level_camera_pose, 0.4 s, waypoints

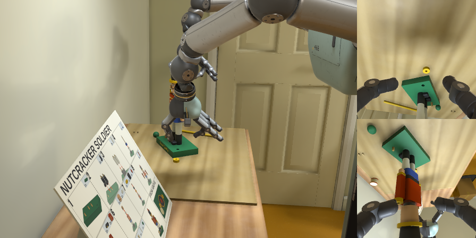R 38 349 1494, -6 81 -58, 99 -2 -12, 45, tips 0 -32 130, 23 101 131, 0 30 131, -23 101 131. L 30 455 1173, 4 95 30, -100 4 2, 59, tips 0 46 144, 23 -102 129, 0 -31 132, -23 -102 129. Base. Camera 590, 1 32 95, 100 -2 0
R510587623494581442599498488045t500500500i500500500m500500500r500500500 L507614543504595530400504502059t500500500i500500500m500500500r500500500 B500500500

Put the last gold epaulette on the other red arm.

R521585636479586453591500459045i500502498r500501499 L504628557506594533400504508038t500484485m500506499
